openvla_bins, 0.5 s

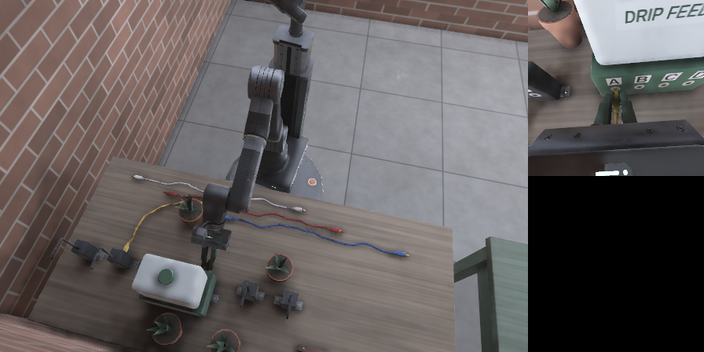R -175 275 1072, -16 95 28, -97 -20 11, 14. Base. Camera 1981, 0 -48 -88

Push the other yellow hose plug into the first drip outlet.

126 135 124 128 128 128 0 128 128 128
